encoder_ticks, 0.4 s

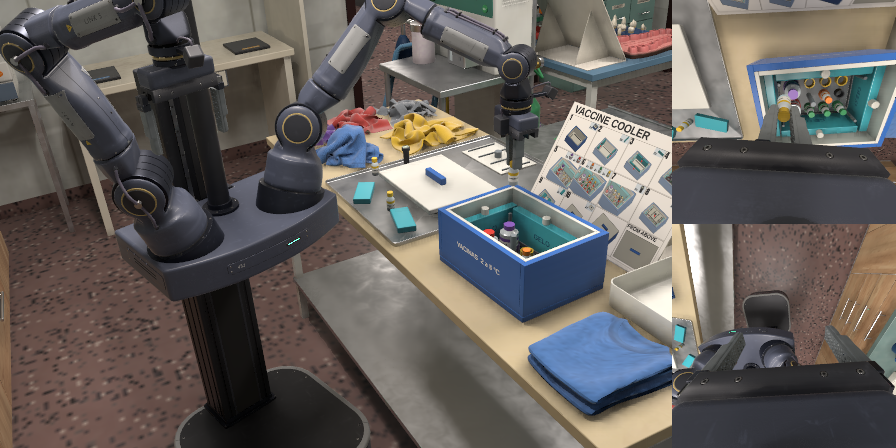R joints -51 -2 -24 85 -19 105 24, 332 -201 504, 0 0 -100, 0 -100 0, 110. L joints 43 26 16 79 -26 67 46, 437 506 236, -1 0 -100, 92 -38 0, 15. Torso joints 582. Base. Camera 1310 -645 883, -71 52 -48, 63 77 -10
1462,2031,1774,3019,1832,3241,2321,110,2541,2347,2226,2951,1747,2812,2576,15,582,0,0,2048

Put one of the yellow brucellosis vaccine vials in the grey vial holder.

1462,2029,1775,3020,1831,3242,2322,110,2450,2478,2185,2879,1723,2766,2757,0,582,0,0,2048
